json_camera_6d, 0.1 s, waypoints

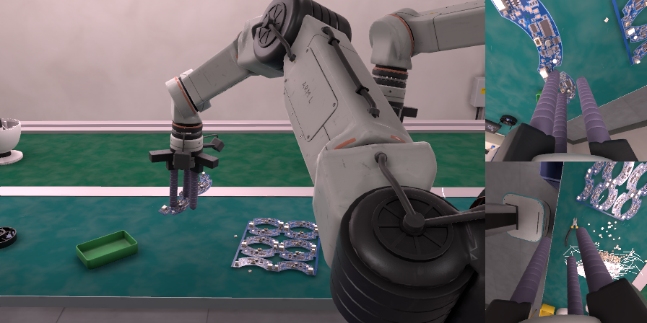R 238 13 969, -16 97 20, -83 -24 50, 50. L -129 87 1145, -8 92 39, 82 28 -49, 34. Camera 616, -1 -92 -38
{"right": {"position": [0.238, 0.013, 0.969], "rotation": [-0.531, 0.086, -0.843, -0.833, -0.239, 0.499], "gripper": 0.050}, "left": {"position": [-0.129, 0.087, 1.145], "rotation": [0.560, -0.281, 0.779, 0.825, 0.280, -0.492], "gripper": 0.034}}

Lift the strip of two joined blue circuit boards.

{"right": {"position": [0.213, 0.018, 0.973], "rotation": [-0.659, -0.040, -0.751, -0.712, -0.291, 0.639], "gripper": 0.050}, "left": {"position": [-0.092, 0.095, 1.109], "rotation": [0.720, -0.228, 0.655, 0.690, 0.332, -0.643], "gripper": 0.024}}
